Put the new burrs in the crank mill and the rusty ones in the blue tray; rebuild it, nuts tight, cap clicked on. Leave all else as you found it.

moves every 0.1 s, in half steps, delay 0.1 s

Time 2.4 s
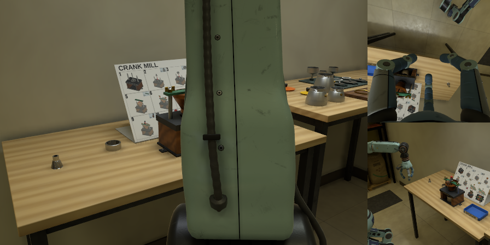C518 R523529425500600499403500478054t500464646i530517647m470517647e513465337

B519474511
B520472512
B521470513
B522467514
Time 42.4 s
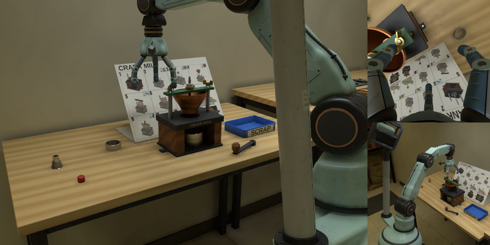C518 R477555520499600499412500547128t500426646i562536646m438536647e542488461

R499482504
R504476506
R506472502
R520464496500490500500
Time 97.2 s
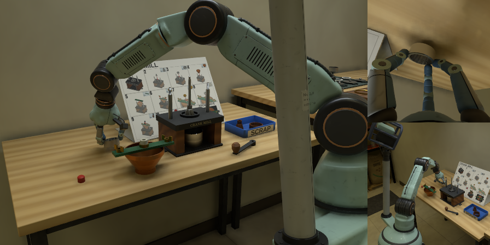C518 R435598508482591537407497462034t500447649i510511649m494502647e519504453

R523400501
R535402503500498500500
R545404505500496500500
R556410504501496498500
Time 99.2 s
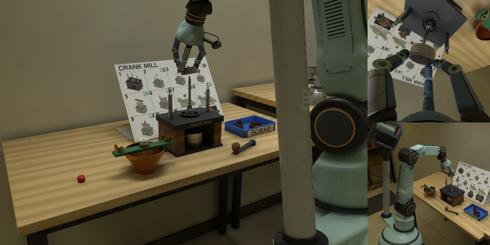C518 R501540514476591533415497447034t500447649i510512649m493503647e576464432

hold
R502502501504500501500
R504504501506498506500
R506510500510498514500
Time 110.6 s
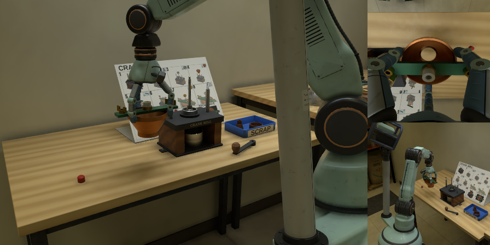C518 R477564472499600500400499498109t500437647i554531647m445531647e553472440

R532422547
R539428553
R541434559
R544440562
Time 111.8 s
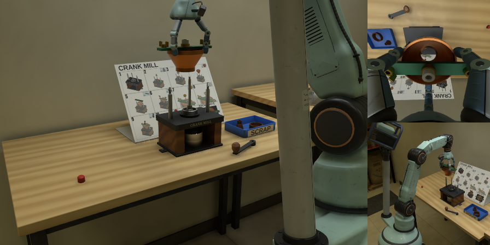C518 R505526513499600500400499497109t500437647i554531647m445531647e563471447

R508574513
R503576503
R500558500
R498534499
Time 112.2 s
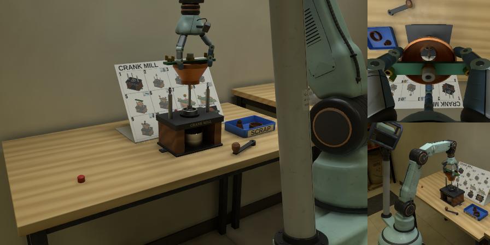C518 R507540517499600500400499498109t500437647i554530647m446531647e563472449

R498514499
R501502498
hold
hold
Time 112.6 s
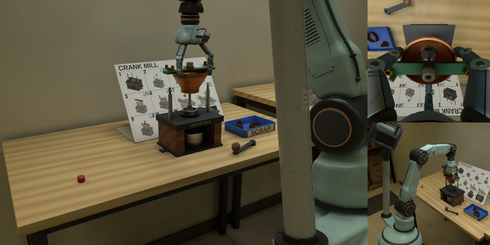C518 R507545517500600501400500498109t500437647i554530647m446531647e562472449

hold
hold
R498502499501498498500
R496508499501498496500
R497514497502500494500
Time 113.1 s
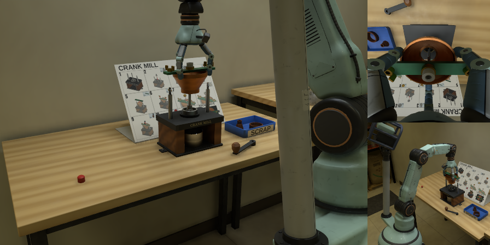C518 R507546517500600501400500497109t500437647i554530647m446531647e562472449

R501516498504500495500
R500516500504500495500
R500516500
R498518499501500498500
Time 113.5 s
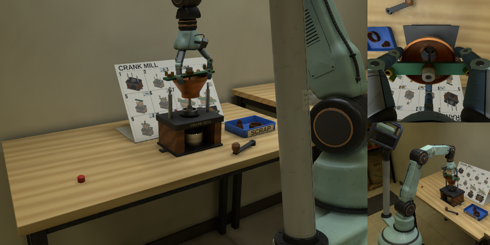C518 R507550517504600503400504497109t500437647i554530647m446531647e561472449

R499516497
R499514497
R498512499i476487499m523486499
R498510499
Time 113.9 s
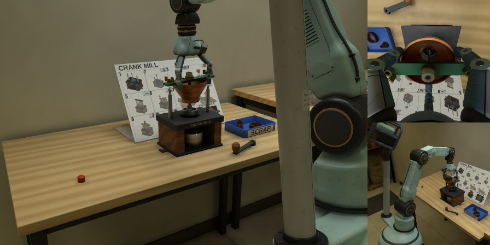C518 R507554517505600503400505497109t500437647i554530647m446531647e560473450

R498510499
R500508500
R500508500
R500506500499500504500
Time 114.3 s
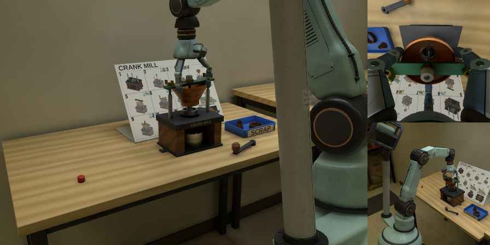C518 R506556517505600503400505497109t500437647i554531647m445531647e560473451

R500506500497500508500
R502506501496500507500
R502506501496500505500
R502506501
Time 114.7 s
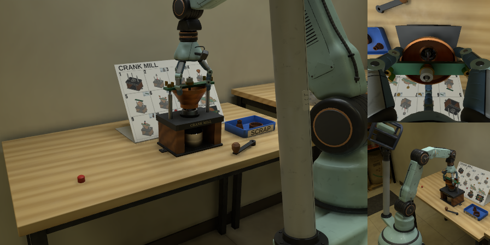C518 R506558517500600501400500497109t500437647i554531647m445531647e560473451

R502506501
R502508501
R502508501
R500506500
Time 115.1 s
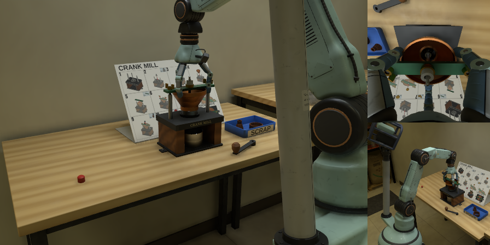C518 R507560517500600501400500497109t500437647i554531647m445531647e560473451

R500506500
R500506500
R500506500
Rt500518500i477486499
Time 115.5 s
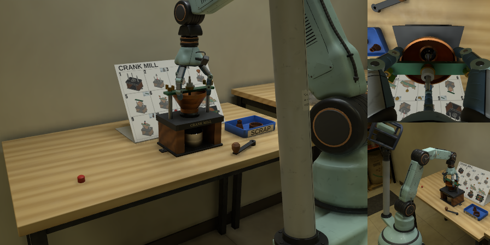C518 R507562517500600501400500497109t500437647i554531647m445531647e560474452

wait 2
R500500500t500509501i489493501m512493501
R500498500t500500499i499500500m500499500
R500488500t500498500i502501500m498501500
R500476500t500496500i503502500m497502500
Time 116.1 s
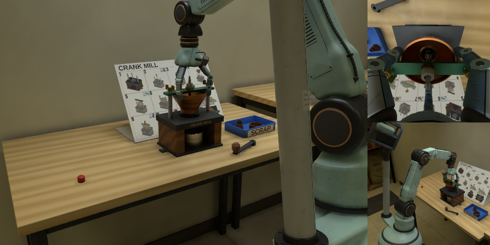C518 R507562517500600500400500497112t500435646i555531647m444531647e560474452

R500454500t500492500i508505500m492505500
R494436498500504500500t500493500m494504500
R472432495500516500500t500496500i504503500
R448444493500528500500
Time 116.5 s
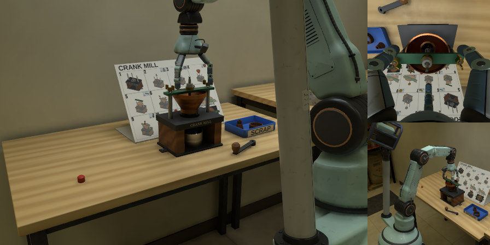C518 R506551517500600501400500500128t500427646i562536647m438535647e561473450

R424472493498540499500t500501500
R414500492497546501500
R416512492499544502500
R429512492500540500500
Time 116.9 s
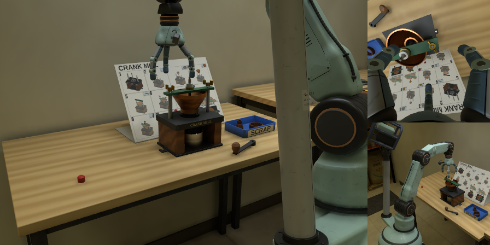C518 R489546515500600500404500530128t500428646i562536647m438536647e553477454

R448510493500528500500
R467506497499516502500
R485502499499508502500
hold
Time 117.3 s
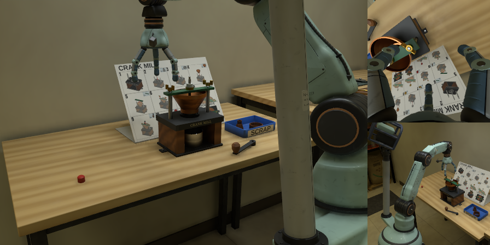C518 R479548514500600500412500547128t500428646i562536647m438536647e545483457

hold
hold
R490502499
R479506499
R469516498
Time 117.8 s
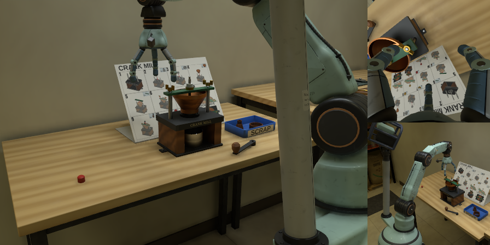C518 R477548513500600500412500547128t500428646i562536647m438536647e544484457

R468524500
R479526499
R493524502
R494514517
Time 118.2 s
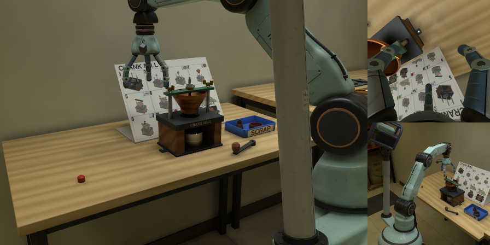C518 R472553513500600500412500547128t500428646i562536647m438536647e540488458

R491506533
R506502538
R527500533
R542498512
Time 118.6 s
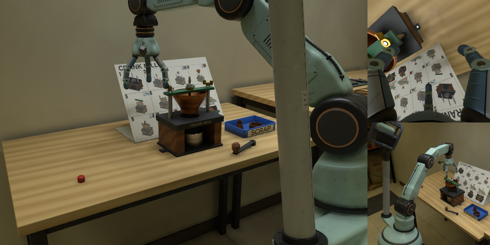C518 R472555519500600500412500548127t500429647i562536647m438536647e538492462

R545500492
R533500471
R516500459t500496500
R493500458t500495500
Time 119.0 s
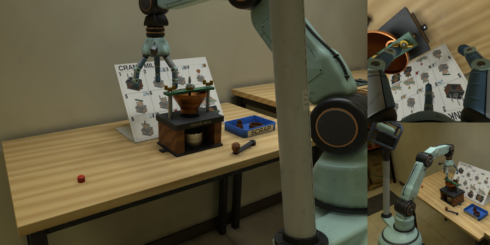C518 R480555517500600500412500547126t500431647i562536647m438536647e544485459

R472500465t500495499
R459500484
R456500504
R467502527t500503501
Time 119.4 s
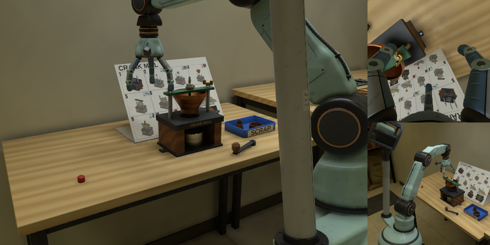C518 R474555511500600500412500547131t500423646i562536647m438536647e543484456

R482502540t500505501
R504500544t500506502
R526500541502500501500t500508502
R541500523t500505501
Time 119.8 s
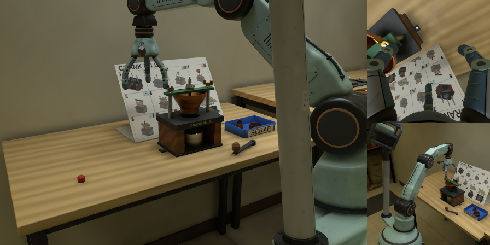C518 R472555519500600500412500548128t500427647i562536647m438536647e538492461

R547500499
R538500475
R522502461t500496499
R498500457t500494499
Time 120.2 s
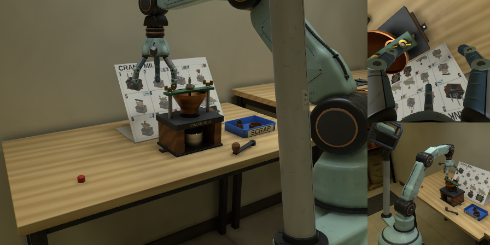C518 R480555517500600500412499548124t500434648i562536647m438536647e544486459

R477500462t500494499
R460500480t500495499
R454500499t500498499
R463500521t500501500
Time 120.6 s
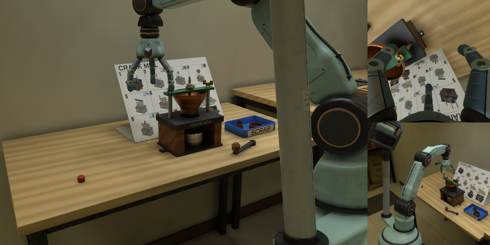C518 R475555511500600500412500547130t500424646i562536647m438536647e543484456

R479500537
R500500544t500505501
R520500541t500507502
R540502526t500505501
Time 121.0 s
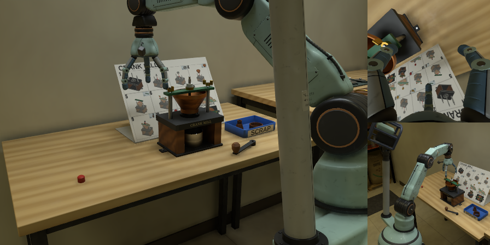C518 R471555518500600500412500548129t500426646i562536647m438536647e538491461

R547502505
R541500480
R525500464t500497500
R502500458t500495499
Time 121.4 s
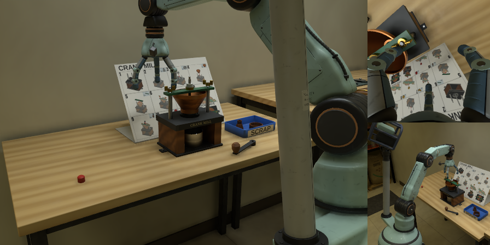C518 R480555518499600500412499548124t500433647i562536647m438536647e544486460

R483500458t500494499
R465500473t500495499
R456500493
R460500518
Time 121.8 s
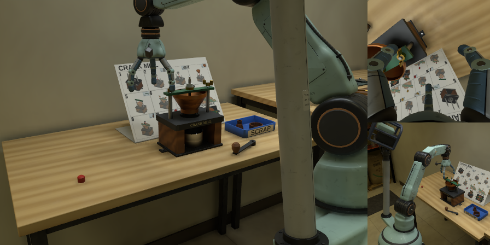C518 R475555511500600500412500547130t500425646i562536647m438536647e544484456

R473500535
R494500542t500504501
R515502541t500506501
R536502531t500505501
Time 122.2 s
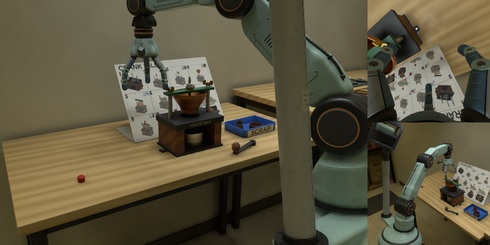C518 R471555517500600500412500548129t500425646i562536647m438536647e538491461

R547500512
R543500485
R529500465
R506500458t500496499
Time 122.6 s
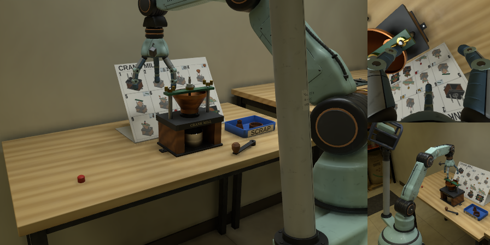C518 R479556518499600500412499548125t500433647i562536647m438536647e543487460

R487500458t500495499
R467500472t500495499
R458500492
R463502515
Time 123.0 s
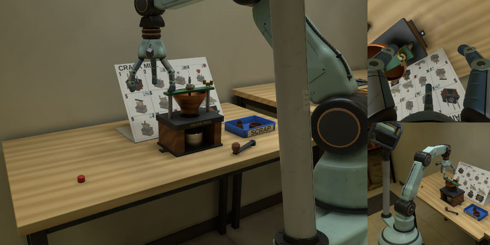C518 R476556511500600500412500547129t500426646i562536647m438536647e544483456

R478502528
R490500530t500504501
R499500527
R509500529t500507502
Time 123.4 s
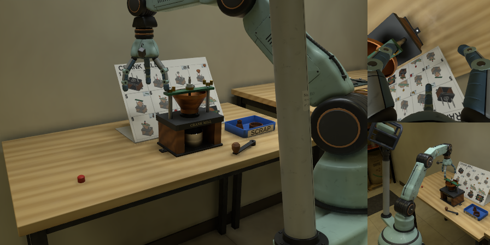C518 R471556515500600500413500549131t500422645i562536647m438536647e539490460

R516500527t500507502
R516502520t500505501
R511502510t500499500
Rt500497499
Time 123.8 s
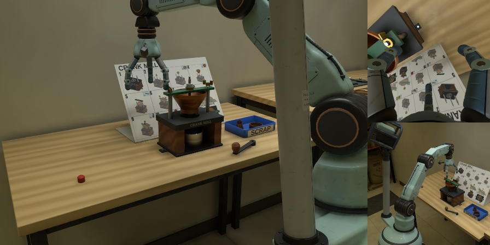C518 R473556519500600500413500549124t500433648i562536647m438536647e539491462

R509500505t500495499
R507500504t500494499
Rt500493499
R505500504t500492498
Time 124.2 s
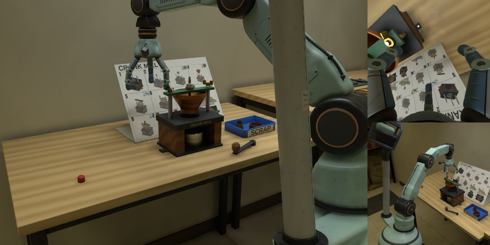C518 R473556519499600500413500549124t500433648i562536647m438536647e539490462

R500498500t500491498
R494494498t500491498
R495484496t500491498
R499476497t500493498
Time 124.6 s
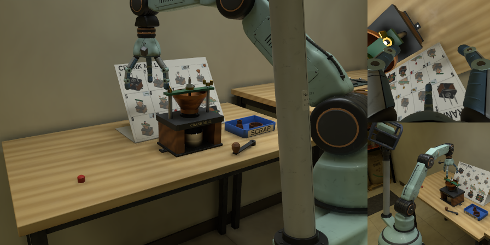C518 R472555519499600500412499548128t500428647i562536647m438536647e539491462

R501472498
R503472499t500497499
R506456502t500503501
R517444506t500505502
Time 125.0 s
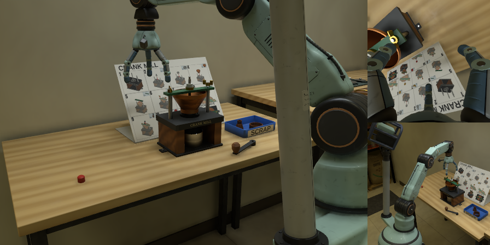C518 R472548519500600500412500548131t500423645i562536647m438536647e538491461

R543456517
R569478526
R583502531t500501500
R586516532
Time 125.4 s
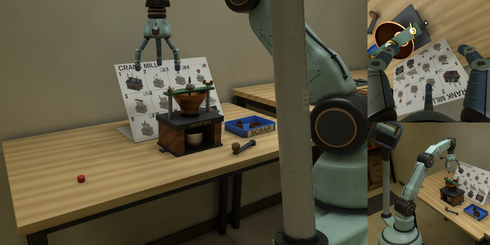C518 R483541523499600500412499548128t500427647i562536647m438536647e543487461

R584522531
R583524531
R577522529
R566518525
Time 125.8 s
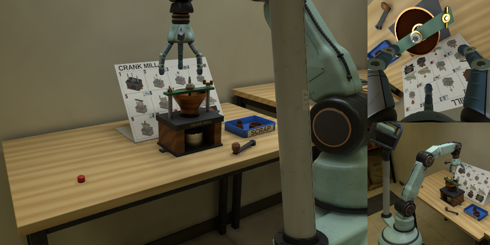C518 R502546530499600500412499547128t500428647i562536647m438536647e554481460

R549514519
R528508510
R511504504
hold
